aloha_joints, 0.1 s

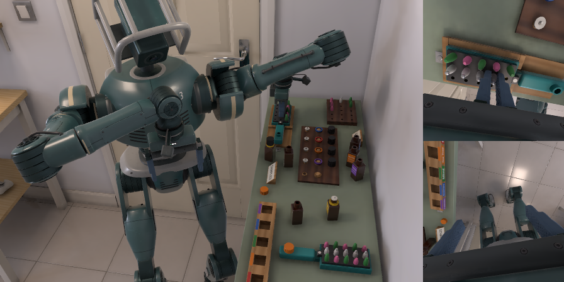R joints 108 12 -78 112 -68 97 -76, 288 19 242, 0 0 -100, 0 -100 0, 110. L joints 145 62 64 128 86 57 50, -133 470 50, -1 1 -100, 90 -43 -1, 10. Torso joints 372. Base. Camera 1098 -28 952, -78 14 -61, 23 97 -7
[2.524, 1.078, 1.112, 2.229, 1.500, 0.992, 0.872, 0.09, 1.879, 0.204, -1.358, 1.963, -1.184, 1.699, -1.325, 1.00, 0.372, 0.000, 0.000, 0.000]

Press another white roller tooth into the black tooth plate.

[2.539, 1.105, 1.138, 2.215, 1.534, 0.963, 0.859, 0.06, 1.882, 0.196, -1.358, 1.958, -1.183, 1.700, -1.322, 1.00, 0.371, 0.000, 0.000, 0.000]
